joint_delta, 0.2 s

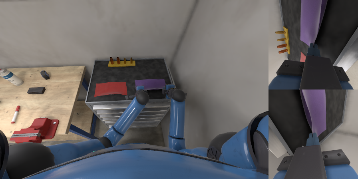R joints 9 -7 123 7 -73 -99, 527 -259 988, 69 1 -72, 72 0 69, 2. L joints -44 9 104 -29 -80 -50, 526 -61 988, 70 0 -72, -72 -1 -70, 2. Torso joints 744. Base. Camera 99 -3 1657, 54 -3 -84, -5 -100 0

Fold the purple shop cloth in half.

R510440509520614476498 L467459506431560555498
